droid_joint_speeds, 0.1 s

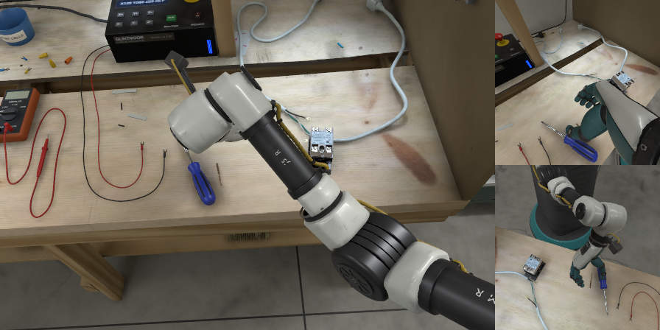R joints 55 2 71 149 100 -77, 688 -236 131, 55 7 -83, -21 -95 -22, 54, tips 14 13 124, 21 81 126, 4 81 125, -12 82 122, -27 84 109. Torso joints 341. Camera 275 58 770, 40 -36 -85, -73 -68 -6

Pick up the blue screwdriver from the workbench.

[0.54, -0.18, -1.16, 0.23, 0.22, 0.34, 0.44, 0.000, 0.000, 0.000, 0.000, 0.000, 0.000, 0.000, 0.000, 0.000, 0.000, 0.000, 0.000, 0.000, 0.000, 0.000, 0.000]
